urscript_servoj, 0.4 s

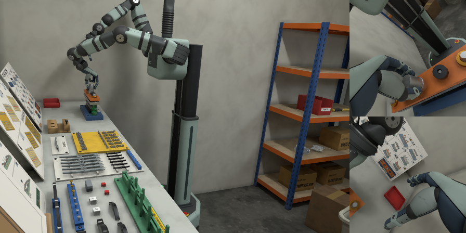R joints 165 18 13 122 18 -7 -13, 494 -199 297, 0 0 -100, 99 10 0, 81, tips 13 -11 103, 20 89 104, 5 90 105, -9 34 56. L joints 110 -15 30 55 -12 -84 -124, 461 -58 157, 1 -1 -100, 97 24 1, 24, tips 12 -18 105, 20 -54 106, 5 -55 106, -8 -34 55. Torso joints 801. Base. Camera 734 1626 470, -41 -87 -26, -91 41 8
servoj([2.8763, 0.3063, 0.2338, 2.1219, 0.3143, -0.1228, -0.2193]) # right
rq_move(0) # right
set_thumb([0.013, -0.011, 0.103]) # right
set_index([0.020, 0.089, 0.104]) # right
set_middle([0.005, 0.090, 0.105]) # right
set_ring([-0.009, 0.034, 0.056]) # right
servoj([1.9198, -0.2538, 0.5271, 0.9538, -0.2167, -1.4634, -2.1657]) # left
rq_move(179) # left
set_thumb([0.012, -0.018, 0.105]) # left
set_index([0.020, -0.054, 0.106]) # left
set_middle([0.005, -0.055, 0.106]) # left
set_ring([-0.008, -0.034, 0.055]) # left
set_torso([0.801])
set_base([0.000, 0.000, 0.0000])

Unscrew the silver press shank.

servoj([2.8739, 0.3053, 0.2344, 2.1193, 0.3141, -0.1234, -0.2191]) # right
set_thumb([0.013, -0.010, 0.103]) # right
set_index([0.019, 0.089, 0.104]) # right
set_middle([0.006, 0.090, 0.105]) # right
set_ring([-0.009, 0.034, 0.055]) # right
servoj([1.9173, -0.2539, 0.5267, 0.9500, -0.2164, -1.4656, -2.1665]) # left
rq_move(237) # left
set_thumb([0.012, -0.022, 0.105]) # left
set_index([0.019, -0.048, 0.105]) # left
set_middle([0.005, -0.050, 0.105]) # left
